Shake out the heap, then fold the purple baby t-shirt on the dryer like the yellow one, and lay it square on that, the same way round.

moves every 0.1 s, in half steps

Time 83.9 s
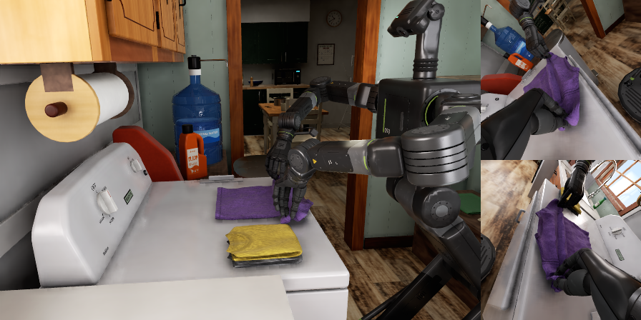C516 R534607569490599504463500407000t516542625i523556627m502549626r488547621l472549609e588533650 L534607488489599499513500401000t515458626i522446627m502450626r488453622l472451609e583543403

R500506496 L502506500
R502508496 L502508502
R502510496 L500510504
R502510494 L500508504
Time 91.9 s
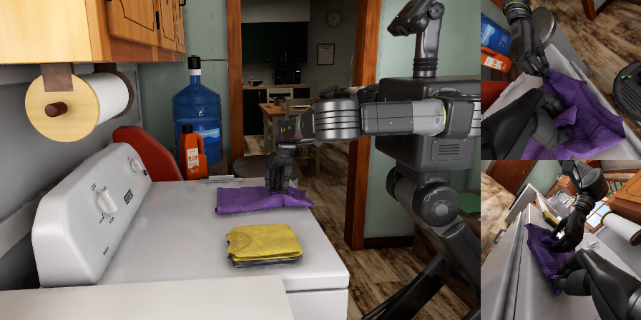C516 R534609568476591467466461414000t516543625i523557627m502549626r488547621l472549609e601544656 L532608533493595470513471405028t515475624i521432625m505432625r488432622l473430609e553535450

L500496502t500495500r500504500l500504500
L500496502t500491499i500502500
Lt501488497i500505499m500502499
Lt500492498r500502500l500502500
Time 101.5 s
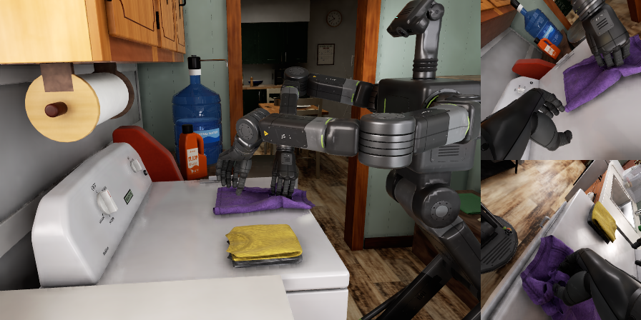C516 R535608533490596528497527404019t515532623i521565625m504568625r487563621l472565609e554522612 L495586490482598499532505405040t515480625i521426625m504425625r488425622l472423609e568539418

Rm500499500
Rr500499500
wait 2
R502490496t500498500i500501500m500501500r500501501l500501500
R503480490t500494501i500504500m500503500r500506501l500506500
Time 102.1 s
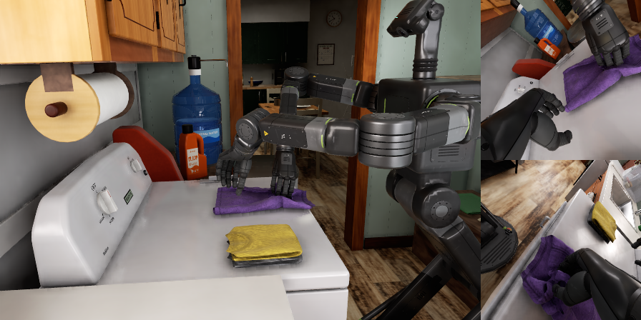C516 R535607533490596528497527404020t515531624i521566625m504567625r487562621l472564609e554522612 L495586490482598499532505405040t515480625i521426625m504425625r488425622l472423609e568539418

R503466490498500500500t500490501i500507500m500506500r500511500l500511500
R500456496494500500500t500490500i500507500m500506500r500510500l501511500
R492444504490500501500t500493500i500505500r500507500
R485442511486500501500r500503500l500503500e522486535
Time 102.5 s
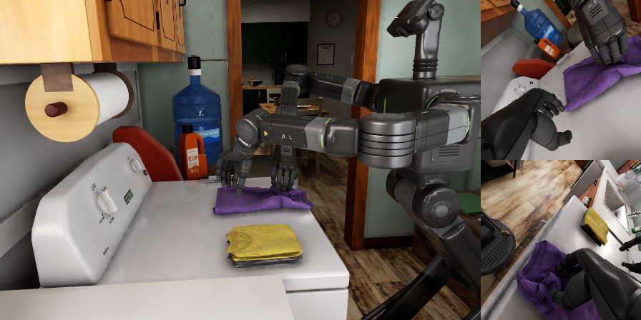C516 R534598532490597524497524403038t515521624i521573625m504574625r487574622l473576609e556519615 L495586490482598499532505405040t515480625i521426625m504425625r488425622l472423609e568539418

R479450517486502499500
R475462522486502499500
R470470528488504499500
R468474536490506499500
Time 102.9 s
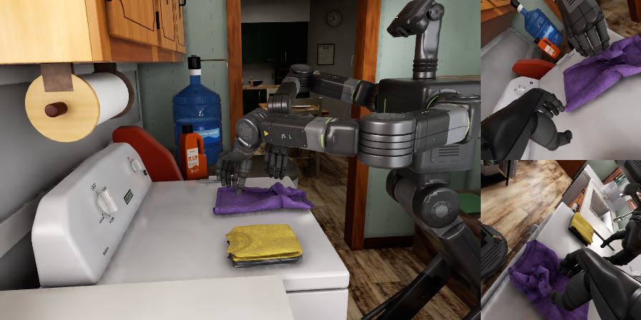C516 R529590536490599514496514401040t515519624i521574625m504574625r487575622l472577609e560519623 L495586490482598499532505405040t515480625i521426625m504425625r488425622l472423609e568539418

R465476544490506499500
R465480550490504499500
R461482554488504501500
R459486554488506501500
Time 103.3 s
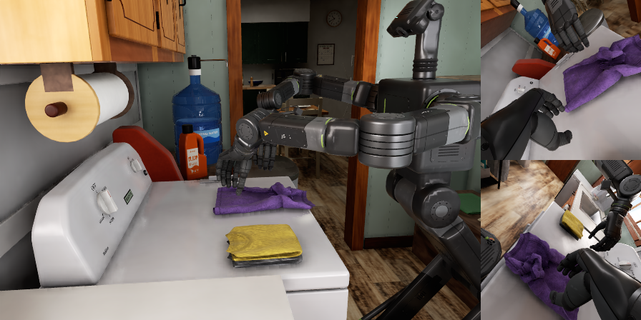C516 R520586546491599506492505400040t515519624i521574625m504574625r487575622l472577609e566524631 L495586490482598499532505405040t515480625i521426625m504425625r488425622l472423609e568539418

R459490550490506499500e517512521
R457492545492504500500
R457494541494504502500
R458498537496506504500
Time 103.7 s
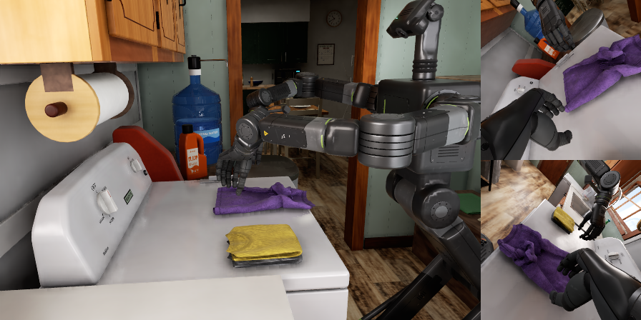C516 R511584556491600500489499401040t515519624i521574625m504574625r487575622l472577609e569527635 L495586490482598499532505405040t515480625i521426625m504425625r488425622l472423609e568539418

R456500533498506506500
R454500531500506506500
R454502529500506506500
R454504529500506506500
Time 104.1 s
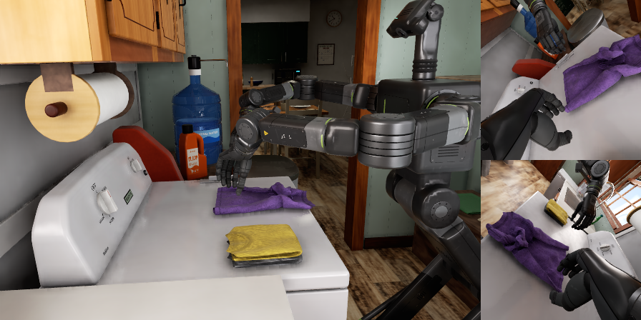C516 R501585563487599499484497401040t515519624i521574625m504574625r487575622l472577609e568530635 L495586490482598499532505405040t515480625i521426625m504425625r488425622l472423609e568539418

R456506527500506506500
R459506522500504506500e491502489
R467504516500504506500e491500489
R477502511
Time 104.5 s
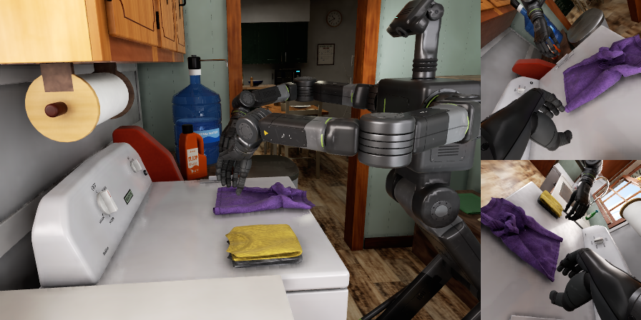C516 R491586568483599499481495402040t515519624i521574625m504574625r487575622l472577609e566531633 L495586490482598499532505405040t515480625i521426625m504425625r488425622l472423609e568538418

R492502506
hold
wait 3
R502496498
hold
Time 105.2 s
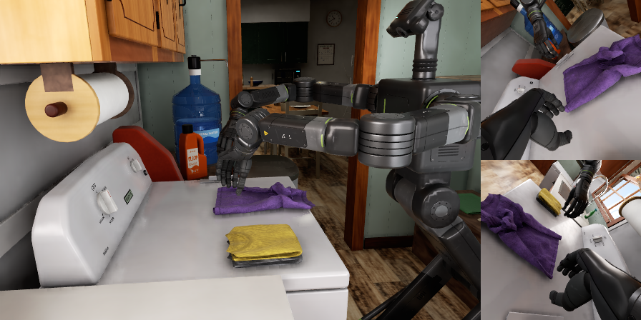C516 R490587569483599499481495402040t515519624i521574625m504574625r487575622l472577609e566531633 L495586490482598499532505405040t515480625i521426625m504425625r488425622l472423609e568539418

hold
R502498498
hold
Rt500504500i500497500m500497500r500497500l500497500 L504498500t500502500i500498500m500498500r500498500l500498500
R502498498t500505500i500498500m500499500r500496500l500496500 L510498507t500508500i500492500m500493500r500492500l500494500
R500500496t501514497i500493499m500497499 L515498515500502500500t500513500i500487500m500488500r500487500l500488500
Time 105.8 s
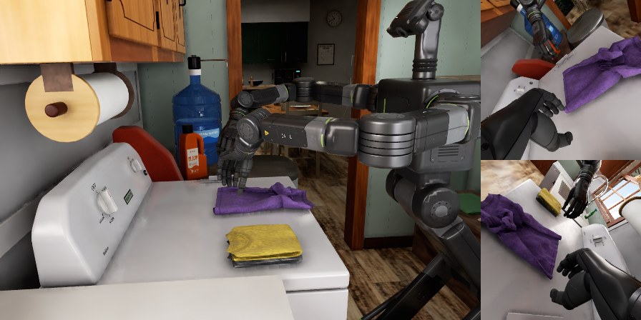C516 R490587568483599499481496402034t515523624i521572625m504572625r487572622l472574609e566531633 L496586491482598499531505405050t515485625i521421626m504421625r488420622l472418610e568539417

R498500496t500502500i500499500m500499500 L524498528500504498500t500516500i500484500m500484500r500485500l501488499
R498500494500498500500t500507498i500495499m500497499 L532498536500506498500t500517500i500484500m500483500r500484499l501489497e494490508
R498502494500498498500t499494501i500501500m500499500 L538498540498506498500t500517499i500483499m500483500r500483499l501490496
R498504494500498498500m500500501 L541498543498506496500i500489499l500492496
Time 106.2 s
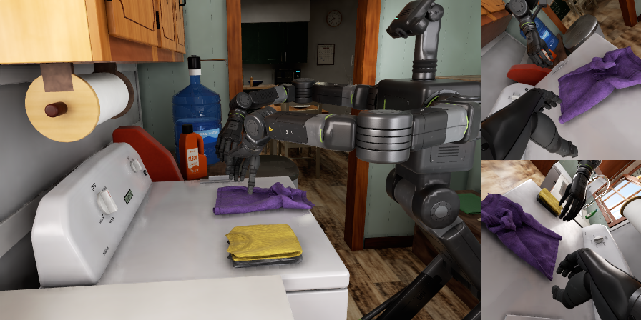C516 R489588567484599499482496402028t515527623i521569625m504570625r487571622l472573609e565532632 L502586499484599499528503404094t515507624i521398625m503399626r488398621l473403606e567537418

R496504492500498498500i500502501m500500501 L543498545500506496500l499492496
R497506490 L543502545500508496500r500499500
R497506490502498500500 L543502543500508498500
R497504490502496500500 L546500539498506498500
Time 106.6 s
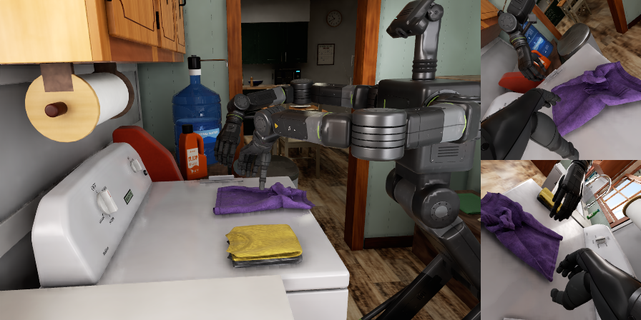C516 R488589566485599499483497401032t515523624i521570626m504570625r487571622l472573609e563533629 L511587508486599499523502403096t515510624i521396625m503396625r488395621l472397603e566536421

R497506490500496498500 L548500539498506496500
R497506490 L546500537500508496500e493492512
R496508492500498498500 L546500537500508496500
R497506490 L546500535500506498500
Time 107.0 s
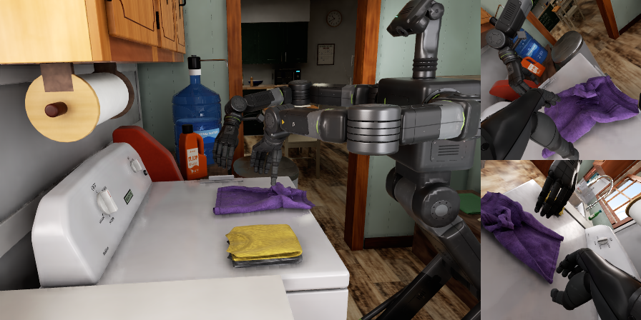C516 R487591564486599499485497401032t515523624i521570626m504570625r487571622l472573609e561534627 L520587515489599499518501402096t515510624i521396625m503396625r488395621l472397603e564534423

R497510488 L552506535500506498500
R495506488 L556504535500504500500
R497508488 L560506536500504502500
R497510486 L562510536500504502500e491492515
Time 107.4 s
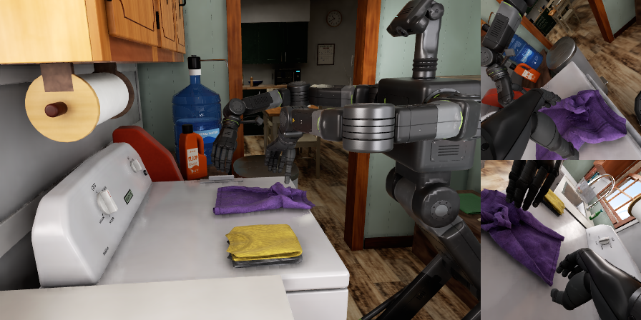C516 R485594561486599499485497401032t515523624i521570626m504570625r487571622l472573609e559535624 L533589524488599499514501401096t515510624i521396625m503396625r488395621l472397603e563534426

R495510486 L560514532498504500500
R495510488 L556516529498504500500
R495512488 L549520525500506502500
R497516488 L537526518
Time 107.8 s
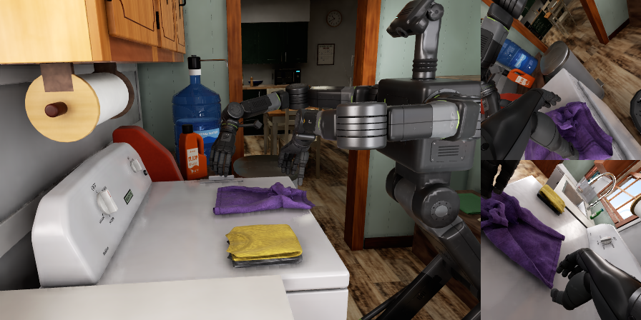C516 R484597559486599499485497401032t515523624i521570626m504570625r487571622l472573609e557537622 L543593530488599499511500401096t515510624i521396625m503396625r488395621l472397603e561534430

R499518490 L525530512500504500500
R498520492 L517534509
R498516492 L510532505
R500512494 L506526502
